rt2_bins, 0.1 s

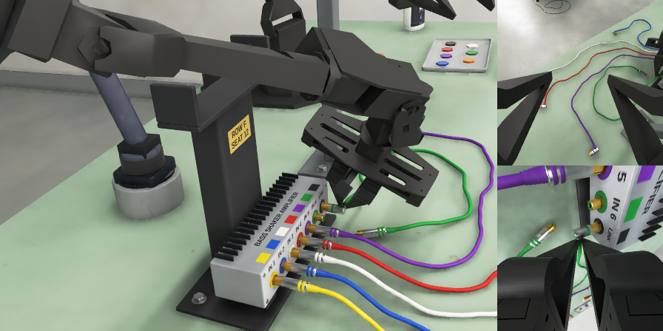R 302 -10 51, -36 37 -86, -90 10 42, 6. L 412 274 214, 56 -57 -61, -71 -70 0, 66. Camera 458 -606 428, -38 80 -46, 92 38 -10

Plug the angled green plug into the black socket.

0 128 128 128 128 128 128 175 128 128 128 128 128 128 0
